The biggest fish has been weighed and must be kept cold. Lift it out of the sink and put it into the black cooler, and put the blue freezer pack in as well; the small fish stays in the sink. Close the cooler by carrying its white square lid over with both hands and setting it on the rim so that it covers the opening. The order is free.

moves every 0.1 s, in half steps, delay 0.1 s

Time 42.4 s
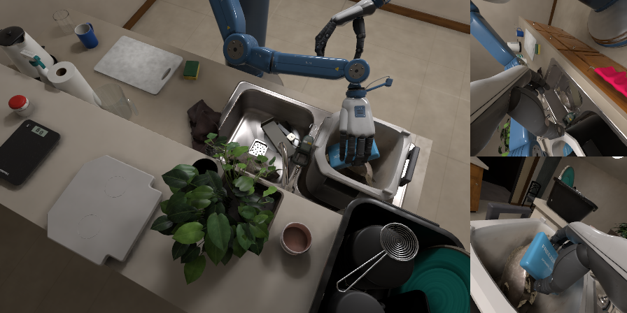C565 R600739361506595470493471405104t521505677i529630678m506631678r483624673l460626655e496706458 L590710450489574434590480462110t521500677i530368678m505368678r482367673l461365652e693652559

R496522504e510502505
Re510498501
hold
hold
R498514498504502502500
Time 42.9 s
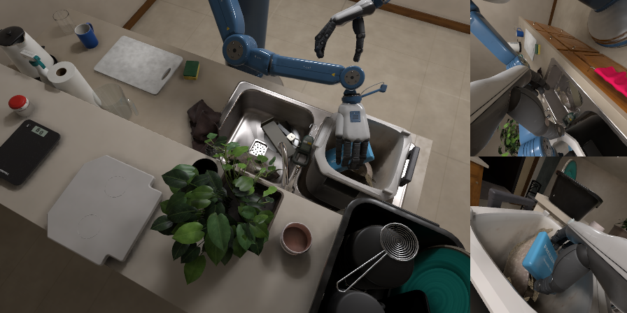C565 R600745362507595470493471405104t521505677i529630678m506631678r483624673l460626655e495709460 L590710450489574434590479462110t521500677i530368678m505368678r482367673l461365652e693652558

R496528498510502505500
R496538498512502505500
R500532498510502505500e527474491
R498522500508502505500e521470486
R496512500506502505500e520470486
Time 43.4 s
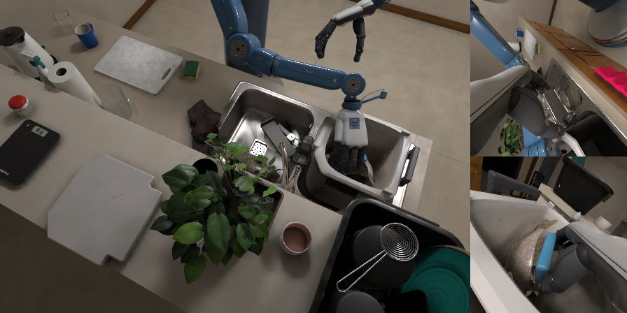C565 R600753361504597477493478403104t519505677i530630678m505630678r483624673l460626655e499707460 L590710450489574434590480462110t521500677i530368678m505368678r482367673l461365652e693652559

R496510502506500505500e521474488
R498506502506500505500e523472488
R498508502508500505500e525472492
R498508500506502505500e527472493
R498510500506502505500t505538497i497476500m502488500e527472493
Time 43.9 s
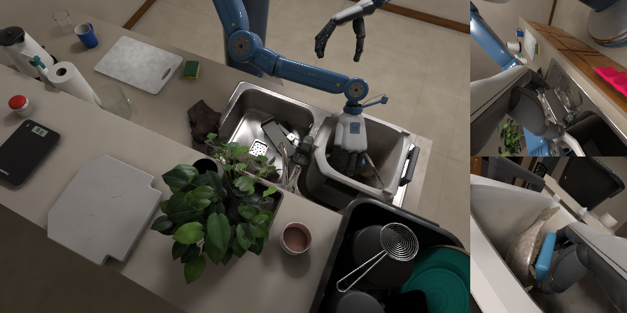C565 R599758361500599483493483402103t520505677i530630678m505630678r483624673l460626655e501701457 L590710450489574434590479462110t521500677i530368678m505368678r482367673l461365652e693652559

R498508502506500505500e527474495
R498506502506500505500e528472497
R496506504506502505500e530472497
R496508504506502505500
R496506502506500505500e530474497
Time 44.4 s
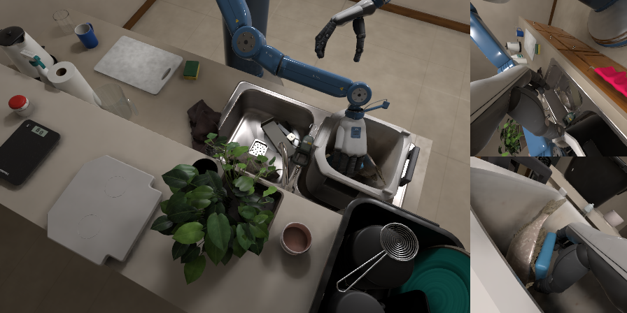C565 R599762361496599489493488401103t522505677i530630678m505630678r483624673l460626655e504696455 L590710450489574434590479462110t521500677i530368678m505368678r482367673l461365652e693652559

R498508502506500505500e534470497
R496508500506502503500t501529499i498482500m501492500e534474501
R496502502t500510500i499494500m500497500e528484503
Rt500499500i500501500m500501500
Rr500501500l500501500
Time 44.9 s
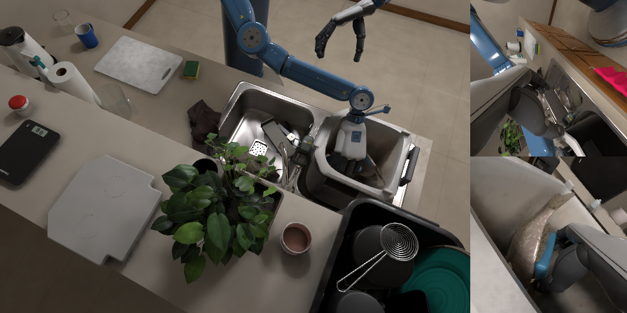C565 R599765361493600494492493401104t522505677i530630678m505630678r483624673l460626655e508692455 L590710450489574434590480462110t521500677i530368678m505368678r482367673l461365652e693652558

Rm500501500r500502500
Rt501500500i500501500m500502500l500502500
Rt501498500i500502500m500504500r500504500l500503499
Rt500492500i500506500m500507500r500509500l500507497
Rt500491500i500507500m500506500r500513500l500510496
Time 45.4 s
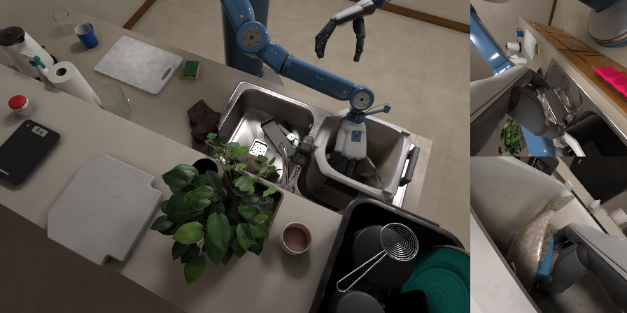C565 R599765361493600494492493401109t522502677i530633678m505633678r482626673l460628655e508692455 L590710450489574434590480462110t521500677i530368678m505368678r482367673l461365652e693652558

Rt500495500i500503500r500509500l500510496
hold
hold
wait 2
R494498501
hold
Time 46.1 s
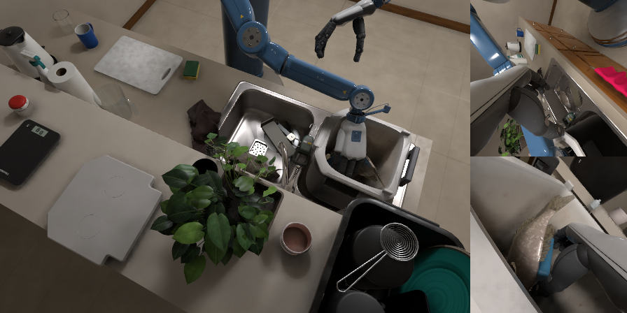C565 R599765361493600494492493401123t522494677i530638678m505638678r482638673l461639650e508692455 L590710450489574434590480462110t521500677i530368678m505368678r482367673l461365652e693652558

hold
R496496504
hold
R496494504
R498478502e509482495
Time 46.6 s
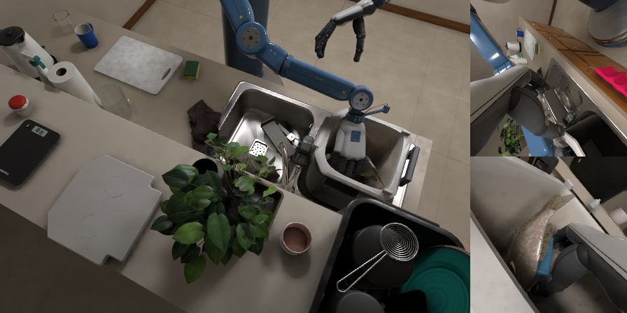C565 R598765361493600494492493401123t522494677i530638678m505638678r482638673l461639650e507692454 L590710450489574434590480462110t521500677i530368678m505368678r482367673l461365652e693652558

R496456502498500500500e498468482
R496436502e488454475
R494426501498500498500e487452471
R496416502499498494500e480462474
R498408502499498490500e476470478
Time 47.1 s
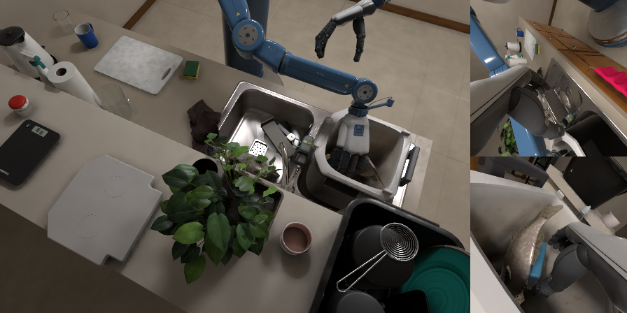C565 R599754361494599491492491401123t522494677i530638678m505638678r482639673l461639650e502686449 L590710450489574434590480462110t521500677i530368678m505368678r482367673l461365652e693652558

R500398502499498486500e474472479
R504396502500498484500e476474481
R518406498500498482500e495472487
R543418494500498482500
R563436492500498482500
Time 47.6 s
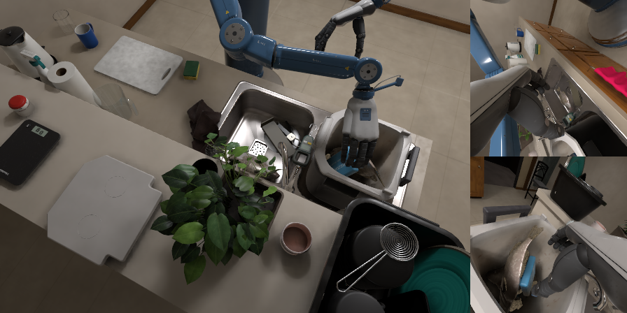C565 R601730361506599489492489401123t522494677i530638678m505638678r482639673l461639650e493679443 L590710450489574434590480462110t521500677i530368678m505368678r482367673l461365652e693652559

R573450491498498484500
R575472489497500486500e574470519
R571494489497500490500e581456518
R559514490e578456522
R545522490e574464527
